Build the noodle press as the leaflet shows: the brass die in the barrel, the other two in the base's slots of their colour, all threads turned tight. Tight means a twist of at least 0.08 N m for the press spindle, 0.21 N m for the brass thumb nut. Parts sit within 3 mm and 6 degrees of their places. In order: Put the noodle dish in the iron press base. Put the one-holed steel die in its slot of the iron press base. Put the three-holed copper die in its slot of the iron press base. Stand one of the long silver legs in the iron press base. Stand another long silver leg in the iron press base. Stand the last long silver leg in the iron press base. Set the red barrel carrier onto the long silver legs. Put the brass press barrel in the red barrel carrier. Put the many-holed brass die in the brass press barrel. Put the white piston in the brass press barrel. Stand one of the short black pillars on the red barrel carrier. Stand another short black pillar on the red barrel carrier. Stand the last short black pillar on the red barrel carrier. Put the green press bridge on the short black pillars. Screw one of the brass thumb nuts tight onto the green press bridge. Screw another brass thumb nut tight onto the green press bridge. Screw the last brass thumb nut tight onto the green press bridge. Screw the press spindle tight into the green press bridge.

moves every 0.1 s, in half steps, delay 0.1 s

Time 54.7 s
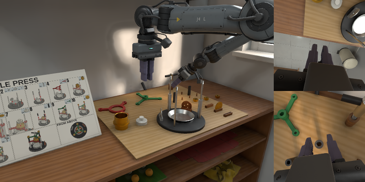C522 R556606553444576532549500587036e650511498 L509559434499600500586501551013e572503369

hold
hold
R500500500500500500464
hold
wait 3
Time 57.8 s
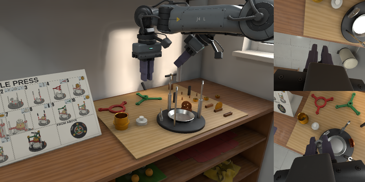C522 R541551457444577531549500587016e649516461 L509559434499600499586501551013e571503369

R500510490
hold
hold
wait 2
R496510501501500504500
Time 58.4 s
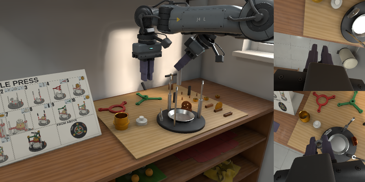C522 R541553455444576532549500587016e649516457 L509559434500600500586501551013e572503369

R494520501505500509500
R496524499
R500528500
R500544500500500502500
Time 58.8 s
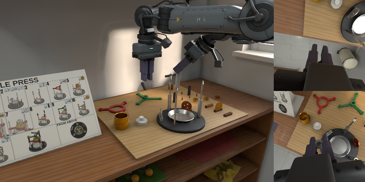C522 R540557455441574533549500587016e650516458 L509559434500600500586501551013e571503369

R500566500
R500586500
R502600500
R504606499e489500504
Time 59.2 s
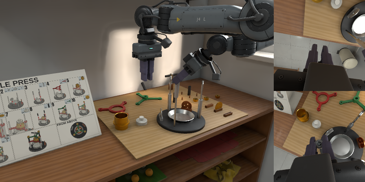C522 R540570455440573533549500587016e652516459 L509559434500600500586501551013e571503369

R505604497
R505598497
R505588497
R505568497
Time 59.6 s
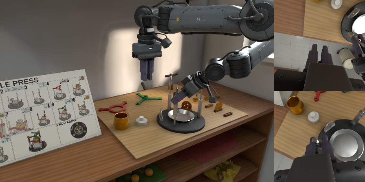C522 R539595456440573534549500587016e645515457 L509559434499600500586501551013e571503369

R505546497
R505524497
hold
hold
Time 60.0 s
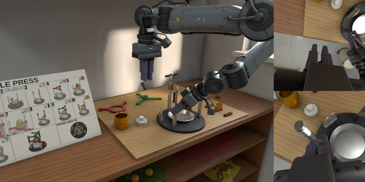C522 R539603456440573533549500587016e642515456 L509559434499600500586501551013e572503369

R507506497498500498514
hold
hold
hold
hold
